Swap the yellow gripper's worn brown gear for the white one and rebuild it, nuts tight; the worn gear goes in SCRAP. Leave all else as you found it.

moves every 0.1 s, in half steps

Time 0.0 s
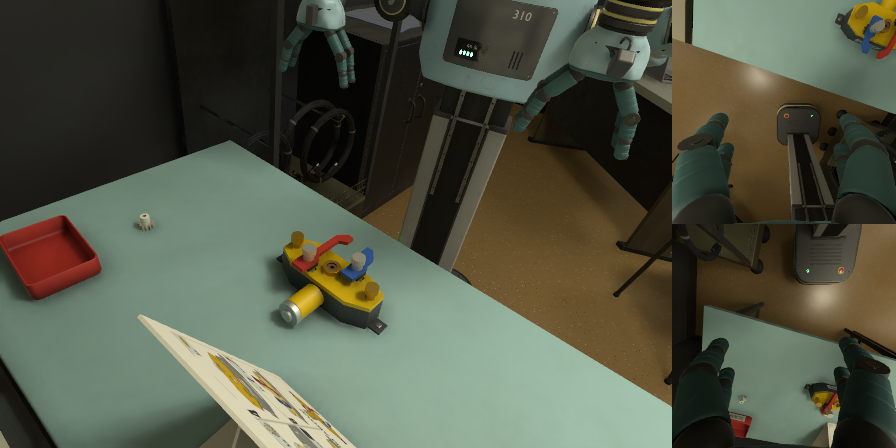C539 R501576461500600500592500460112t519434631i519566631m481566631r481434631e485515536 L591561387500600500408500539111t519566631i519434631m481434631r481566631e662518414

R502498501 L502500501t500499500i500501500m500501500r500499500
L500504507t500488500i500512500m500512500r500488500
L496512514
L490526524497500501500t500489500i500511500m500511500r500489500
L482542533496502502500t500489500i500511500m500511500r500489500
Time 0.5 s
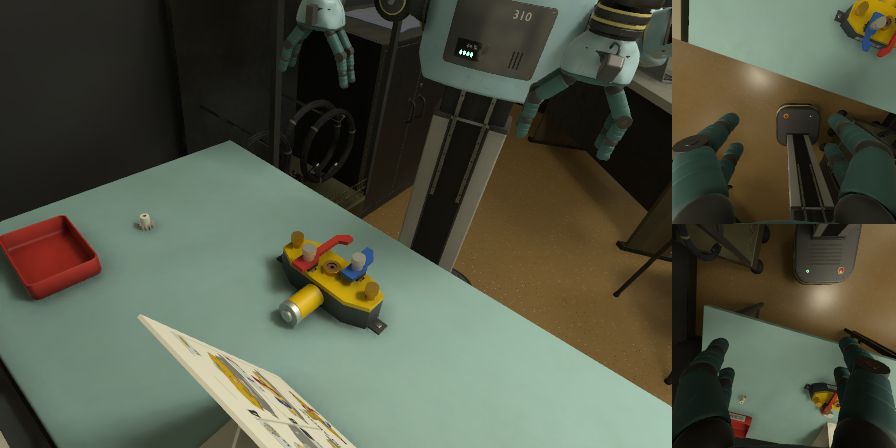C539 R501576461500600500592500460112t519434631i519566631m481566631r481434631e485515536 L589564389500600499408500539090t519553631i519446631m481446631r481554631e662518414

L476552542496502502500t500489500i500511500m500511500r500489500
L474558545496502502500t500489500i500511500m500511500r500489500
L473558547t500489500i500511500m500511500r500489500
L475558548498502503500t500489500i500511500m500511500r500489500
L475558548498502503500t500489500i500511500m500511500r500489500
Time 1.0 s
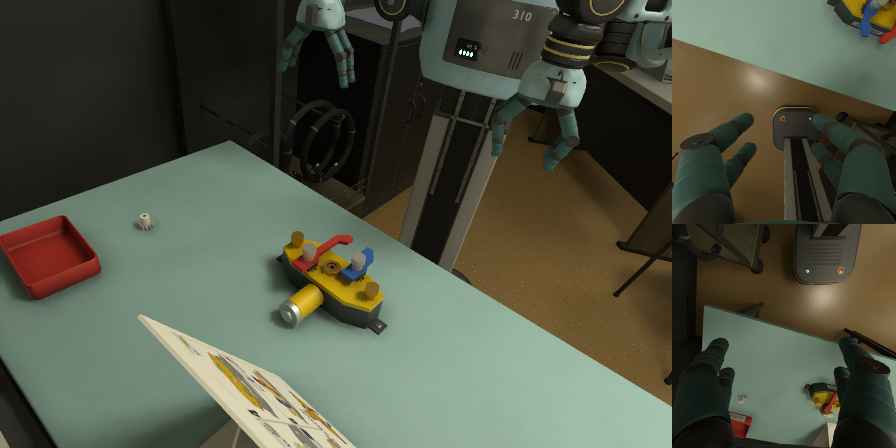C539 R500576461500600500592500460112t519434631i519566631m481566631r481434631e485515536 L583577399499600497409500540057t519535631i519462632m481462632r481538632e660521412

L475558548496502502500t500488500i500511500m500511500r500489500
L475558548496502502500t500490500i500512500m500512500r500488500
L475558548496502502500t500494500i500505500m500505500r500493500e474506496
L474558545t500497499i500506499m500506499r500494499
L474558545496502502500t500495498i500507498m500507498r500494498
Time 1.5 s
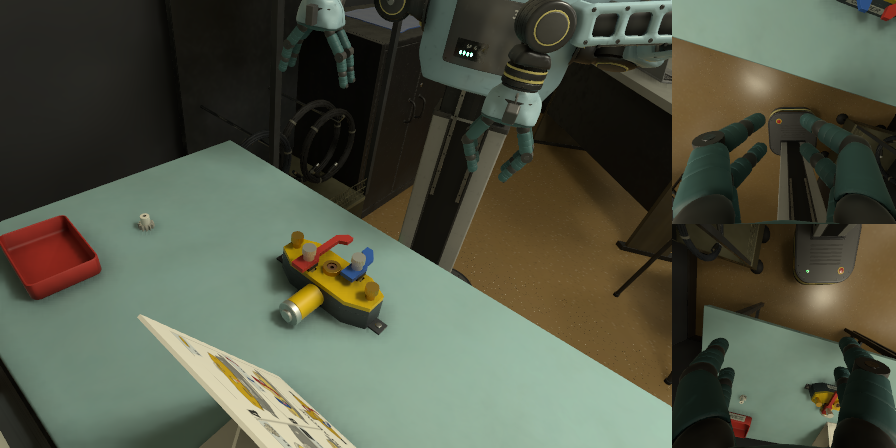C539 R501576461500600500592500460112t519434631i519566631m481566631r481434631e485515536 L577590409498600494409501541033t519524631i519474631m481474631r481526631e655523411

L479550541t500490497i500516496m500516496r500485496
L484538533498500503500t500497500i500505499m500505499r500494499
R503500502 L491524523498500503500t500503501i500498501m500498501r500502501
hold
Lt500504501
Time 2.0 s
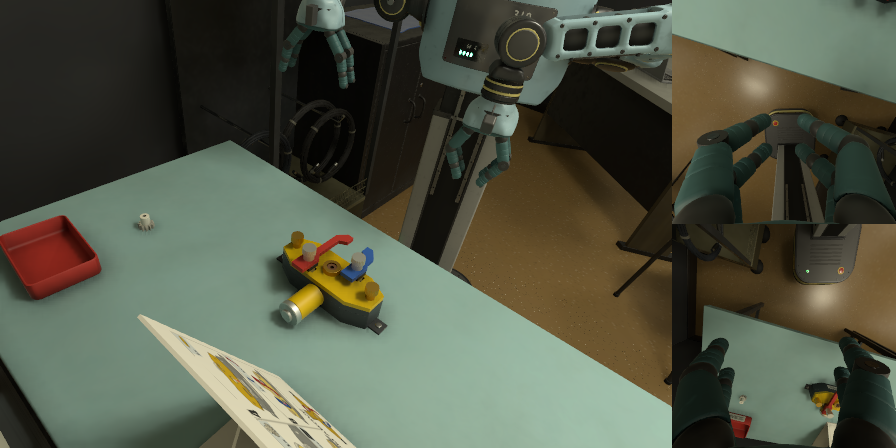C539 R501576461500600500592500460112t519434631i519566631m481566631r481434631e485515536 L574597414496600492409500542027t519522631i519478631m481478631r481522631e650525410

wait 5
L504498500
hold
hold
hold
L503500502
B505502497
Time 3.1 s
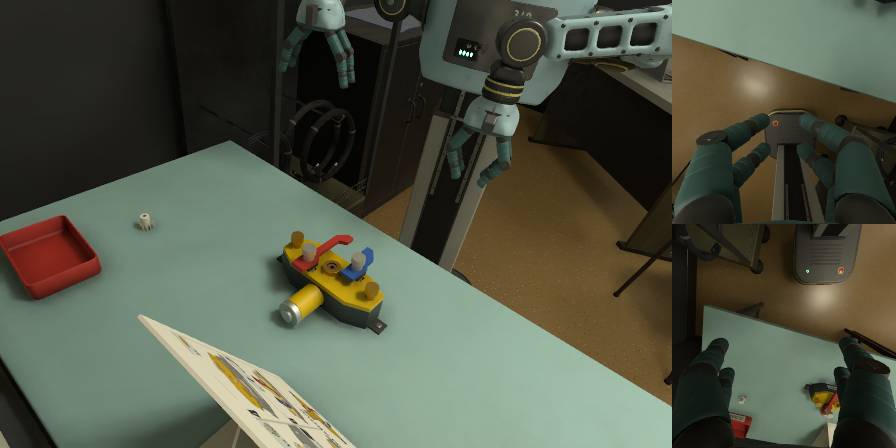C539 R501576461500600500592500460112t519434631i519566631m481566631r481434631e485515536 L574597414496600492409500542029t519523631i519478631m481478631r481523631e650525410

B514504492
B524507486
B532509482
B539511477
B545512473
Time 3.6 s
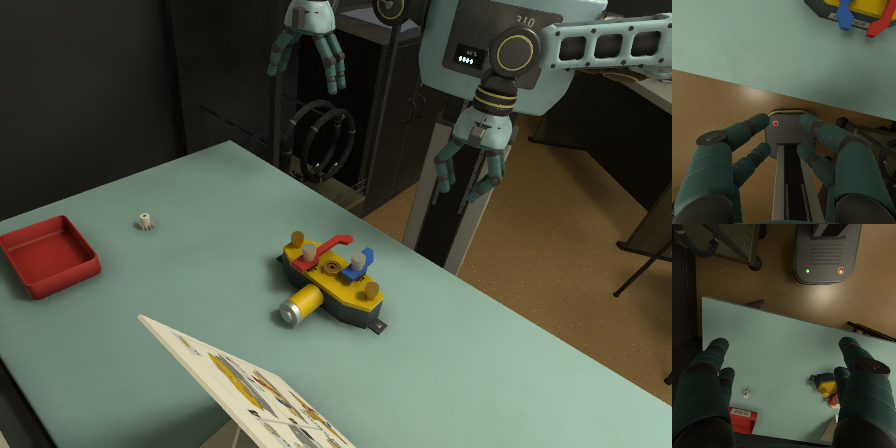C539 R495576451500600500589500454112t519434631i519566631m481566631r481434631e485515528 L565597399496600492412500548029t519523631i519477631m481477631r481523631e642525394

B550514471
B554515469
B556515467
B556515467
B555515469
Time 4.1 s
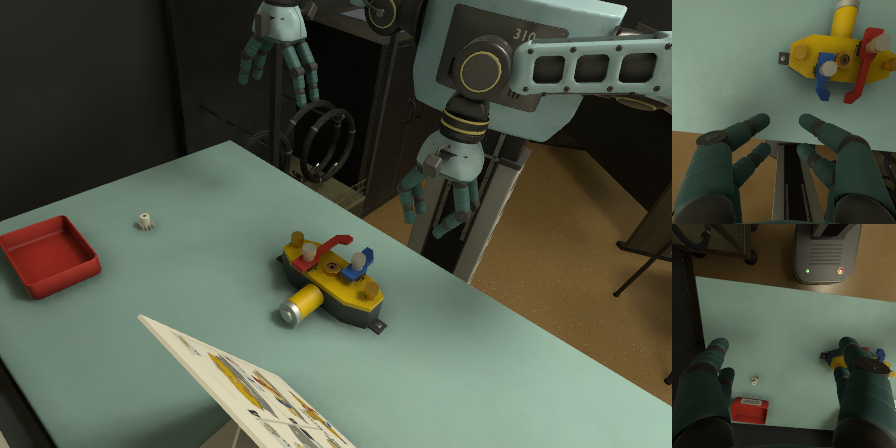C539 R484576436500600500584500445112t519434631i519566631m481566631r481434631e482515513 L548597377495600493418500557029t519523631i519477631m481477631r481523631e623525360

B552514470
B547512472
B541511476
B534510481
B526508485
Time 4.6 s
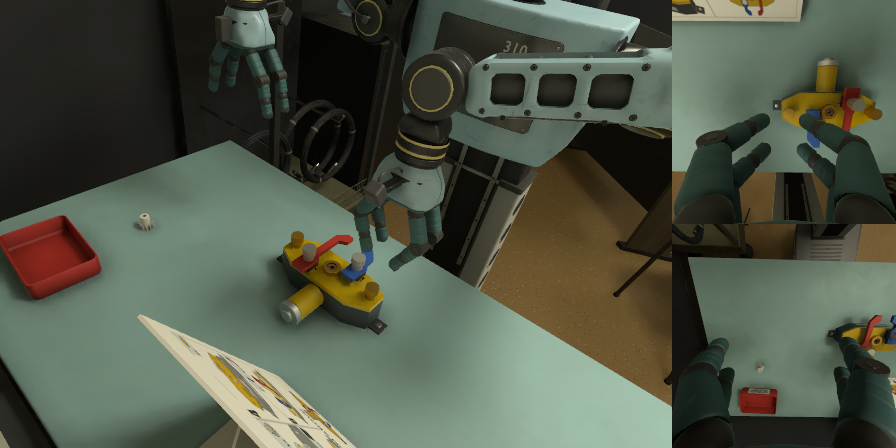C539 R473576424500600500578500437112t519434631i519566631m481566631r481434631e479515500 L531597358494600493424500565029t519523631i519477631m481477631r481523631e604525334

B517505490
B508502495
hold
hold
hold
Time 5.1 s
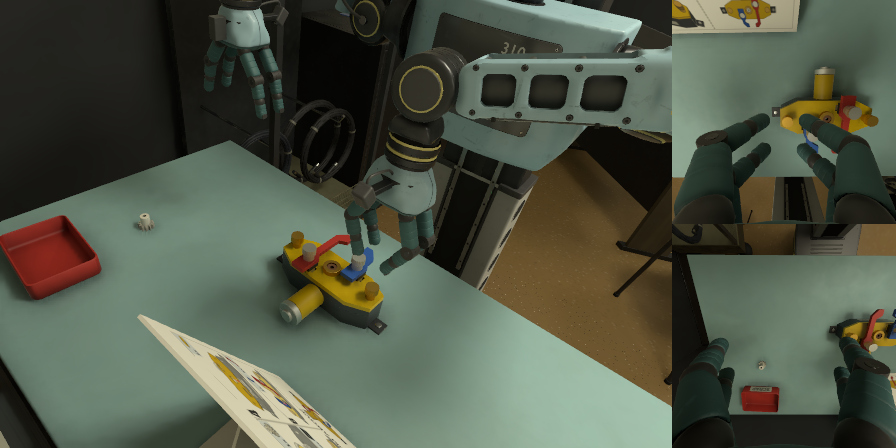C539 R471576422500600500577500436112t519434631i519566631m481566631r481434631e478515498 L528596356494600493425500566029t519523631i519477631m481477631r481523631e600525330

hold
hold
hold
hold
hold
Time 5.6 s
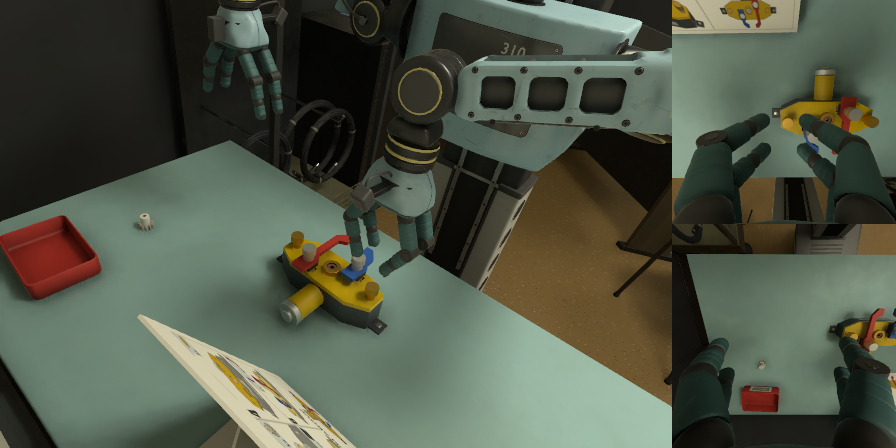C539 R471576422500600500577500436112t519434631i519566631m481566631r481434631e478515498 L528597355494600493425500566029t519523631i519477631m481477631r481523631e600525330

R503498502
hold
hold
hold
R503496502t500509500i500491500m500491500r500509500
R503494502t500512500i500488500m500488500r500512500
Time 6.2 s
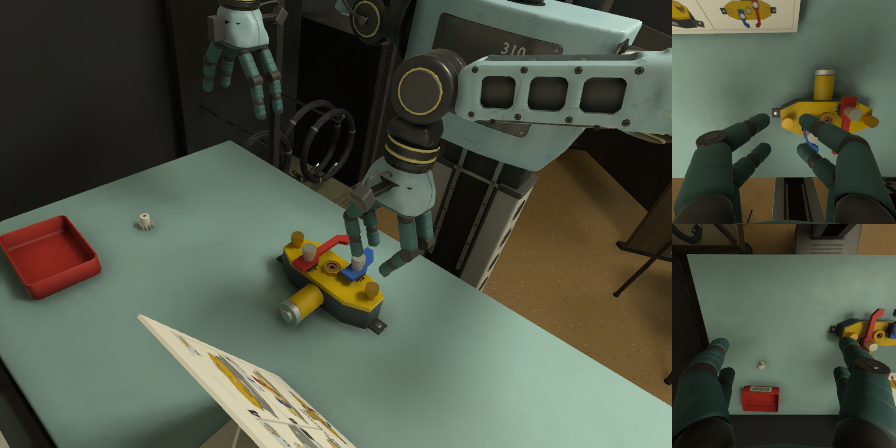C539 R471576422500600500577500436112t519436631i519564631m481564631r481436631e478515498 L528597355494600493425500566029t519523631i519477631m481477631r481523631e600525330

Rt500511500i500489500m500489500r500511500
R503496499t500511499i500490499m500490499r500510499
Rt500511500i500489500m500489500r500511500
Rt500511500i500489500m500489500r500511500
Rt500512500i500488500m500488500r500512500
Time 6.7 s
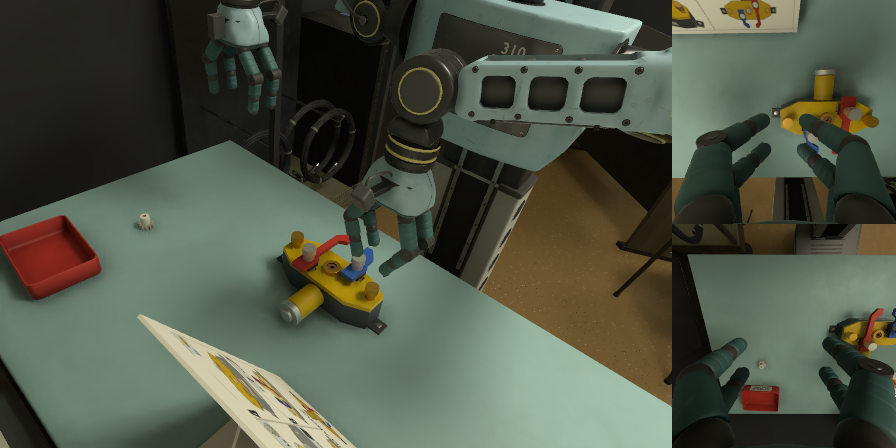C539 R471575422500600500577500436075t519455631i519546631m481546631r481454631e478515498 L528597355494600493425500566029t519523631i519477631m481477631r481523631e600525330

Rt500512500i500489500m500489500r500511500
Rt500512500i500489500m500489500r500511500
R506498501t500512500i500489500m500489500r500511500
R506496501t500510500i500488500m500488500r500512500
Rt500505500i500489500m500489500r500511500
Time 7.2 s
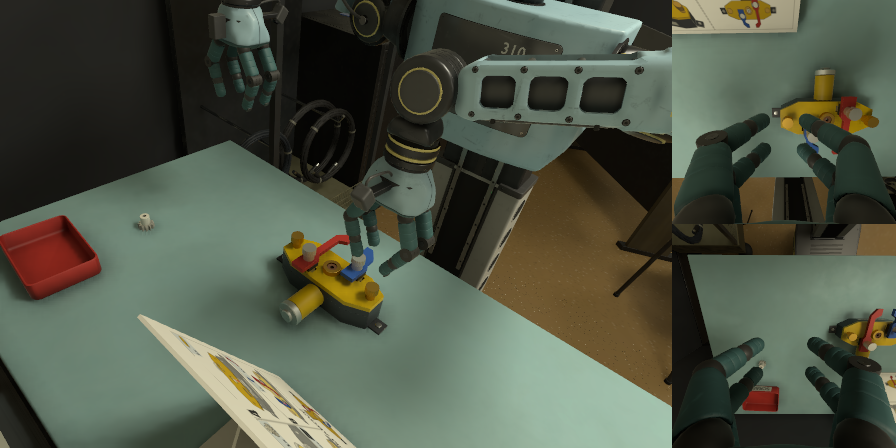C539 R471575422500600500577500436044t519472631i519532631m481532631r481468631e478515498 L528597355494600493425500566029t519523631i519477631m481477631r481523631e600525330

Rt500503500i500494500m500494500r500506500
Rt500504499i500495499m500495499r500505499
Rt500511497i500486496m500486496r500514496
Rt500501500i500499500m500499500r500501500
Rt500497501
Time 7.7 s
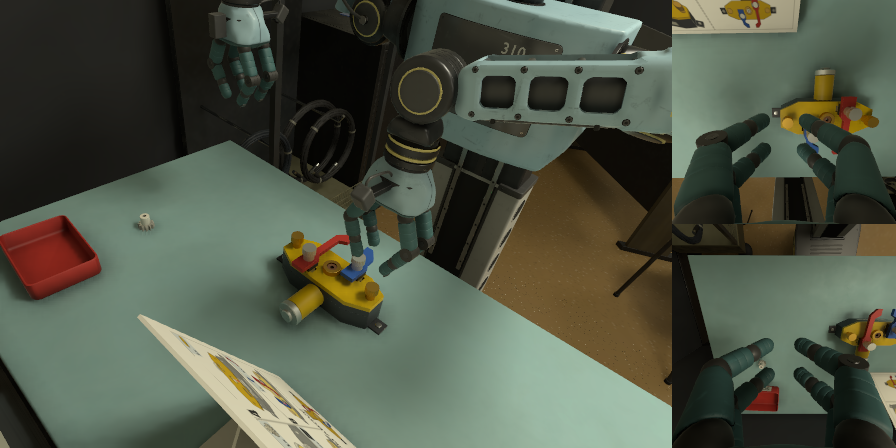C539 R471575422500600500577500436019t519482630i519518630m481518630r481482630e478515498 L528597355494600493425500566029t519523631i519477631m481477631r481523631e600525330

R501500503498504499500
R496500507495508497500
R491502511491514495500i500501500m500501500r500499500e501522522
R487502513487520490500e501532529
R487506513485524486500e500542535
